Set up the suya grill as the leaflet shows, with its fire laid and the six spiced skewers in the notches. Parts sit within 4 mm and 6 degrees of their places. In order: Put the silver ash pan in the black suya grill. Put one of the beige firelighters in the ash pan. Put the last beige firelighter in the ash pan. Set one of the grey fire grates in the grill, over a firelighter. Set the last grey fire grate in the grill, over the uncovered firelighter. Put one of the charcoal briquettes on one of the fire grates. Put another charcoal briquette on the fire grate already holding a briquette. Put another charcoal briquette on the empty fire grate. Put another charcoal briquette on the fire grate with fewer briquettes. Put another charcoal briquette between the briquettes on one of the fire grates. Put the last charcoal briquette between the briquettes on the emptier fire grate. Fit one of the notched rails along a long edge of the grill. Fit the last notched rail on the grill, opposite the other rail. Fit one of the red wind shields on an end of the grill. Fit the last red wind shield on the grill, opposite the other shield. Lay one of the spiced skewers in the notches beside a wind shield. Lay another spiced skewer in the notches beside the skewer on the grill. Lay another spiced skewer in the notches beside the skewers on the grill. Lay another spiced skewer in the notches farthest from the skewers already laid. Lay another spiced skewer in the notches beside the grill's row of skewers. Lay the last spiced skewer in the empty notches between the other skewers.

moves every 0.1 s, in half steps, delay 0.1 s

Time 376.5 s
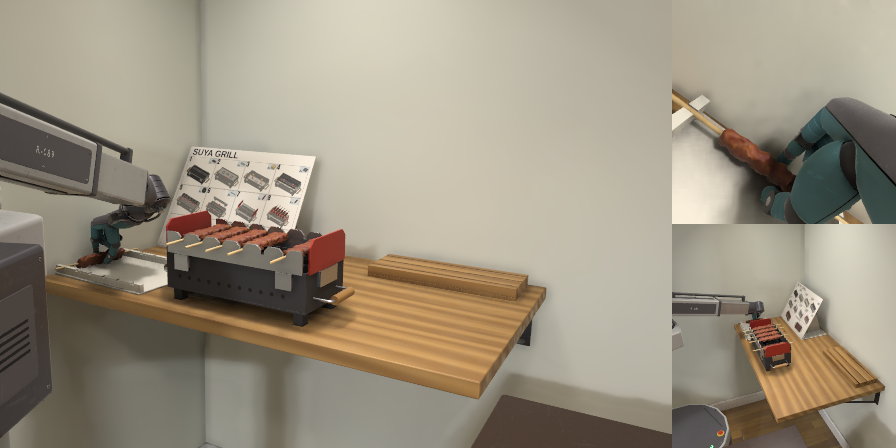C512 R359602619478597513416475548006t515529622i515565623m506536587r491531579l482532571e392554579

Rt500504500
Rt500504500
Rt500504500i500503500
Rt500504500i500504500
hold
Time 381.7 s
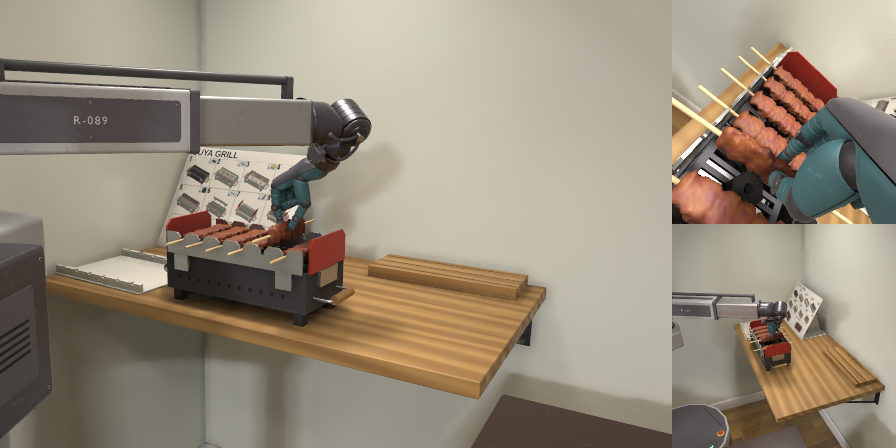C512 R477566551500600500411500545000t516543619i516566622m507533570r493529564l483531556e484515528

hold
hold
R498512504498504501500
R496522508495508504500
R498528507
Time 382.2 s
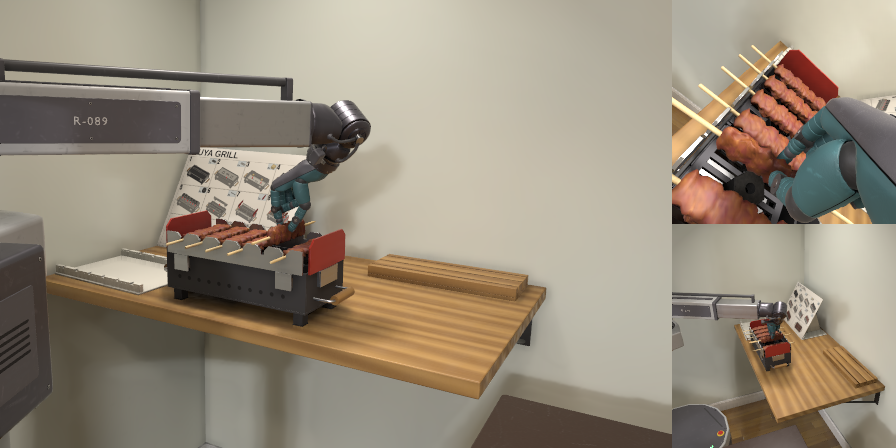C512 R477567552500600500411500546000t516543619i516566622m507533570r493529564l483531556e483516528

R500528503
R498524501
R498518501
Rt507534478
hold
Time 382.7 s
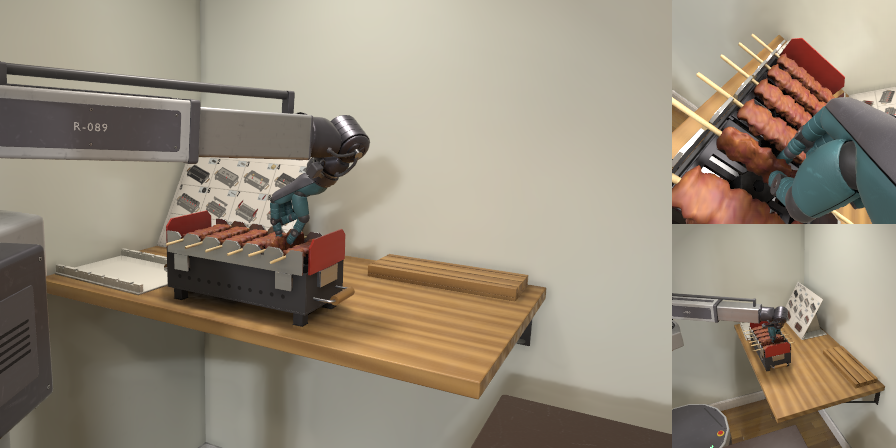C512 R476573552498600498412499548000t516543619i516566622m507533570r493529564l483531556e483522529

hold
R500504500t503519491i503475492r500500499
Rt500500499i501500500r500500499l500500499
Rt500500499i501501500r499500500l499500500
Rt501500499i501501500r499500500l500500501
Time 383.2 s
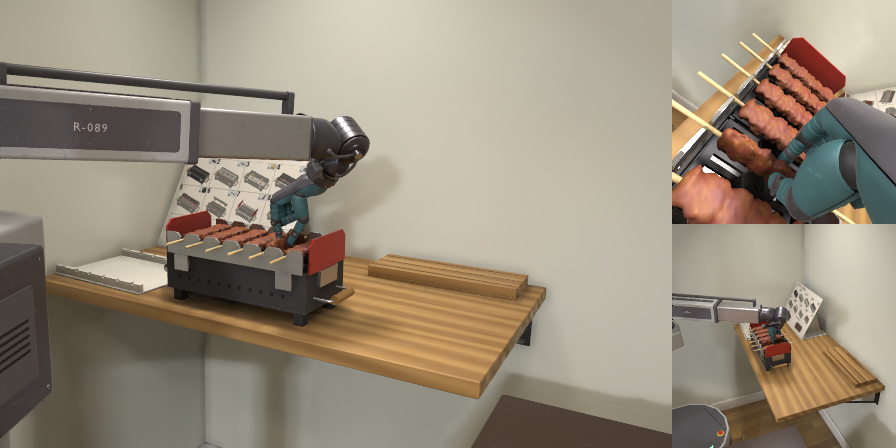C512 R476573552498600498412499548000t515541620i515567622m507533570r493529564l483531556e483522528

Rr500501500l501500501
Rt501500500i500499500r501500500l501500500
Ri500499500
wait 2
Rt500501499
R497500502499498498500
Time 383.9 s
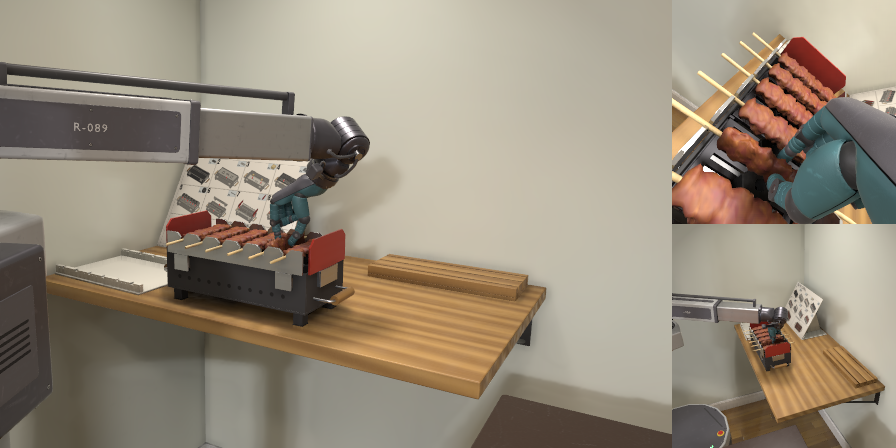C512 R476573552498600498412499548000t516540620i516569623m507533570r493529564l483531556e483522528

R491494505499494496500i500498500
R490484503499494493500
R494474502498498494500
R495476504498500497500t499493503i499501500m499504517r498503514l499502515
R488486507498500497500i499499500
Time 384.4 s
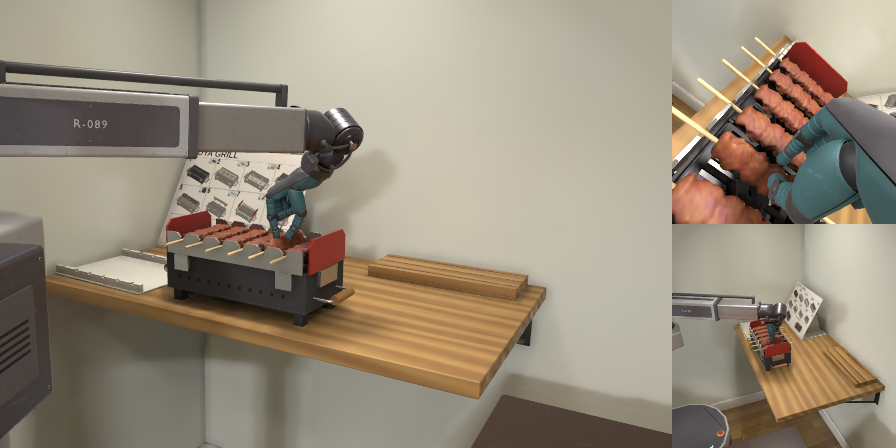C512 R475569553503600497411504545000t516541619i516568623m507533570r493529564l483531556e481518530

R480494510
R477500513i500498500
R479504512i500498500
R482508509i500498500
R488510507i500497500
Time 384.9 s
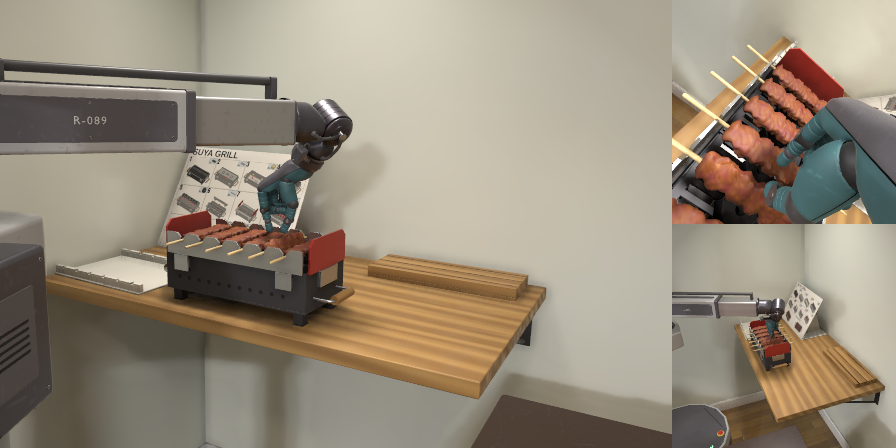C512 R470567555504600496411505545003t514534622i515566623m506536587r491532579l482532570e476515532

R495514504t501500500i500499500
R504514499t501501500i500499500m500499499r500499498l500500499
R511508494t500499500i500499500m501500500r500500499l500500501
R515504493t500499500i500498500l500500501
R513504495
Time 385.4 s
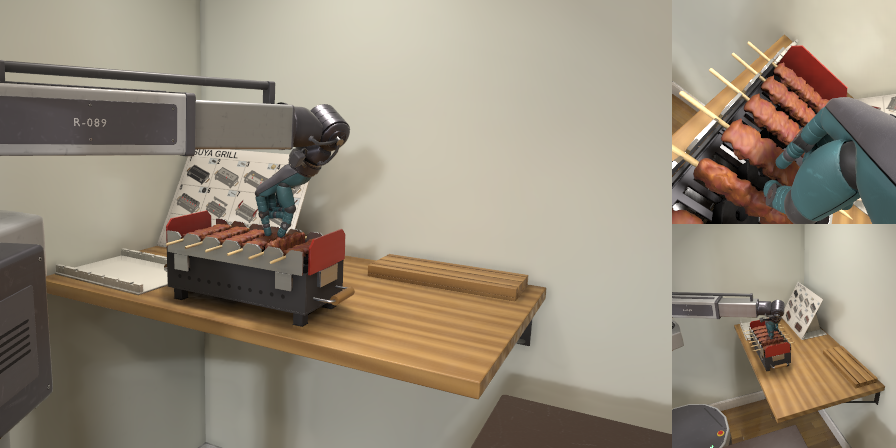C512 R470570555504600496411505545001t515534622i515564622m506536586r491531578l482532570e475517532

R513506495
R512506493m499500500
R511506494
hold
hold
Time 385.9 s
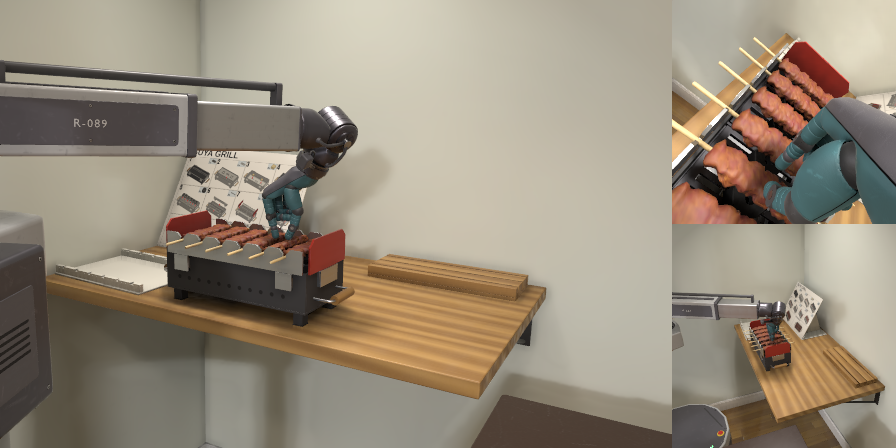C512 R473570553504600496411505545001t515533622i516562622m506536587r491532578l482532571e479518531

hold
R498502501502500499500
R501504502503500498500
hold
R502506499
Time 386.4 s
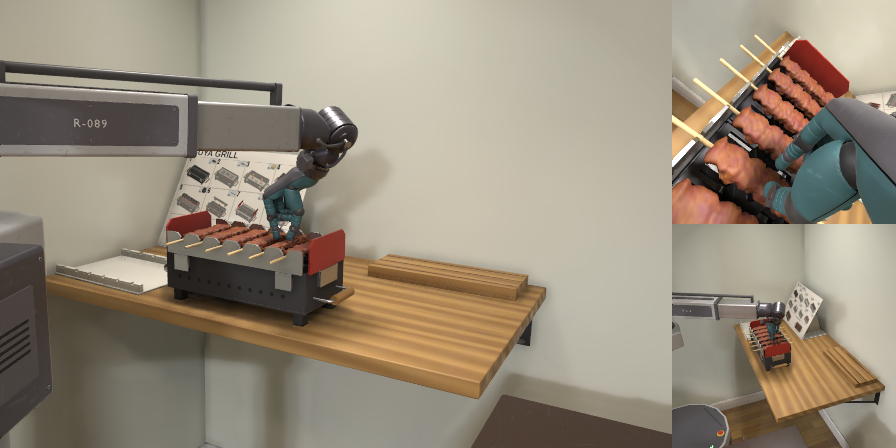C512 R474571554505600498411505545001t515533622i516562622m506536587r491532578l482532571e478518530

R503508498
R504508499
R503508500
R503506500
R500502500
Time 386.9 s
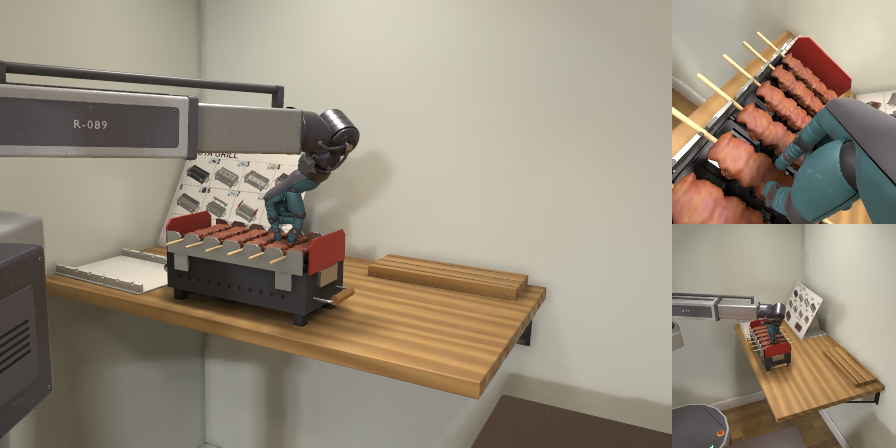C512 R475572553505600498411505545001t515533622i516563622m506536587r491532578l482532571e479519530

R500502500
Ri500499500
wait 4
R500496500
R503490500
R506486498
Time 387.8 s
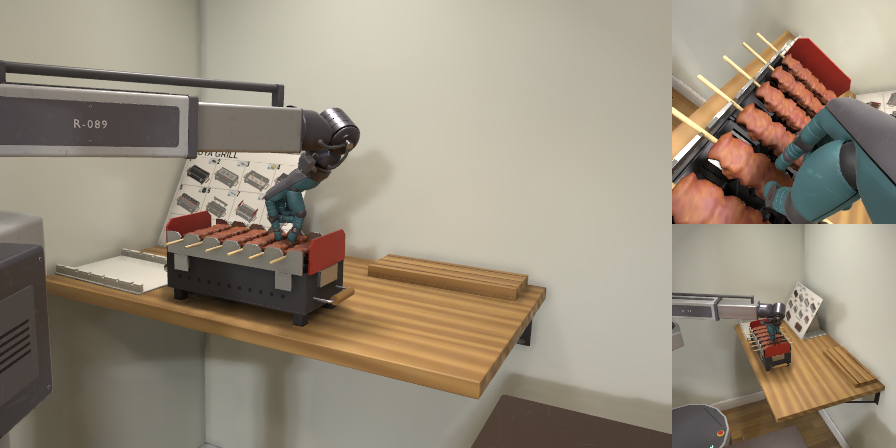C512 R475571553505600498411506545001t515533622i516562622m506536587r491532578l482532571e479519530

R508486497
R506492498
hold
hold
hold
R500490500
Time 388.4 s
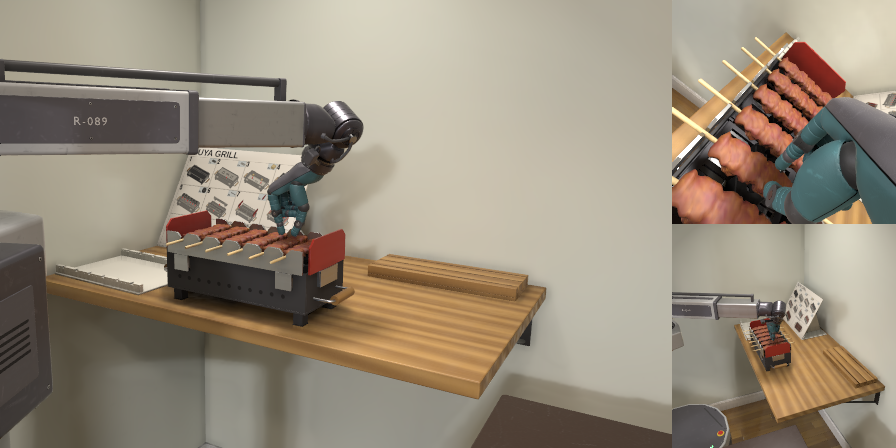C512 R476568552505600498411505545001t515533622i516562622m506536587r491532578l482532571e480516529

R500476497t500498500i500502500
R500468487502502499500t500495500i499505501
R503464472502504499500t500492500i499508501
R507456447503510495500t500490500i499510501
R508450425505516491500t500489500i500511500
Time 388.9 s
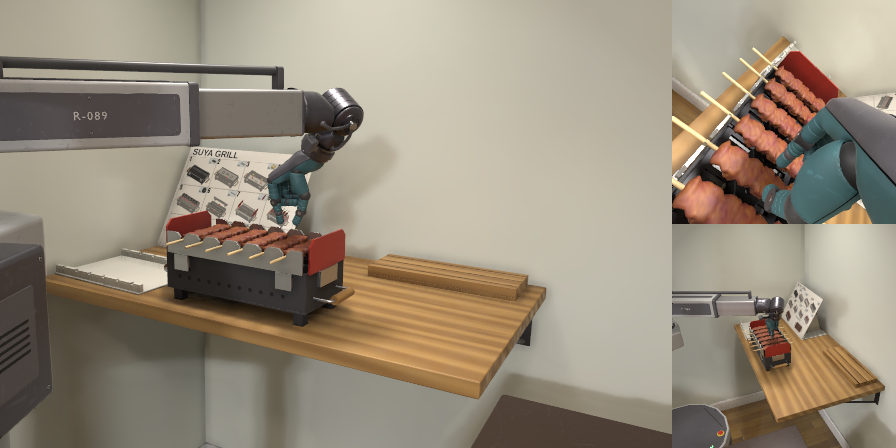C512 R477561549506600498412506547008t515529622i515567623m506536587r491532578l482532571e480510525

R508450415507518489500t500488500i500511500
R509450411506520488500t500488500i500511500
R509450411504520489500i500508500
R509450411504520489500
R509456417501518489500
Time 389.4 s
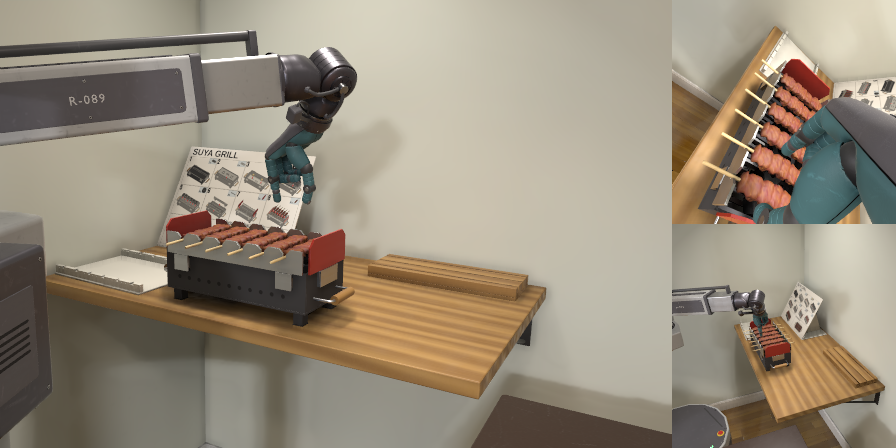C512 R479546526516599503422511562033t515512622i515583623m506536587r491532578l482532571e473497499

R508462425501514492500
R507476447501508494500
R505492468
R503500488
hold
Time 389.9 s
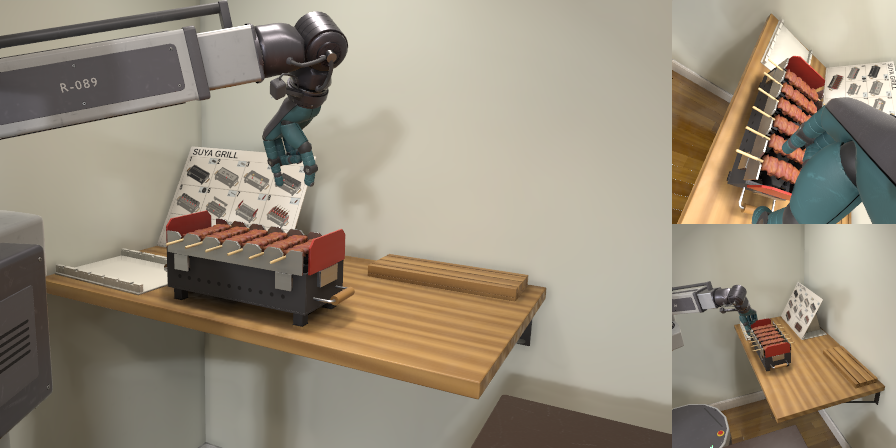C512 R481537509523597504430514570035t515510622i515584623m506536587r491532578l482532571e469489482

hold
hold
hold
hold
R500502500
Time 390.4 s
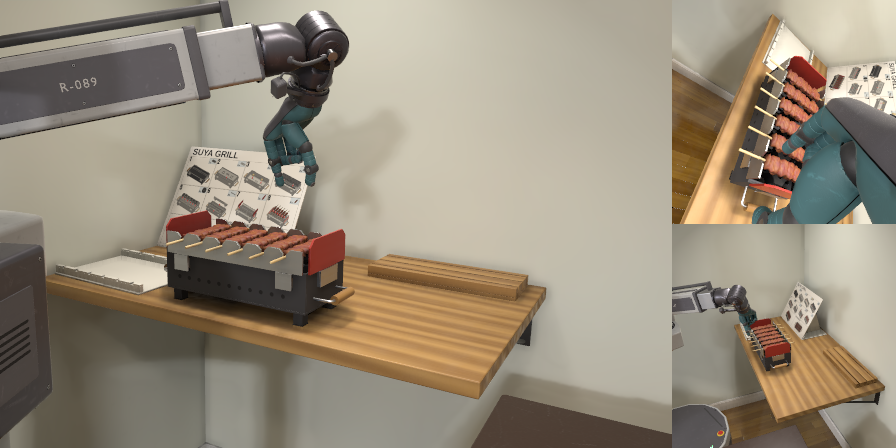C512 R482537508523597503430514570035t515510622i515584623m506536587r491532578l482532571e469489482

hold
hold
hold
hold
hold
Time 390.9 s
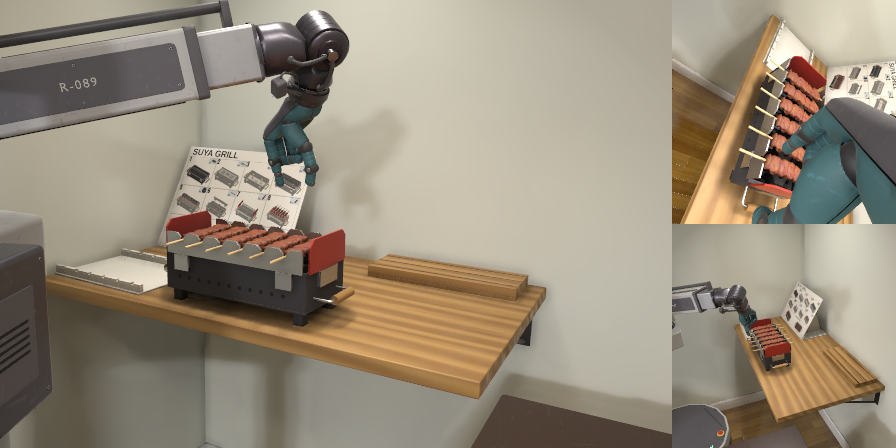C512 R482537508523597503430514570035t515510622i515584623m506536587r491532578l482532571e469489482

done
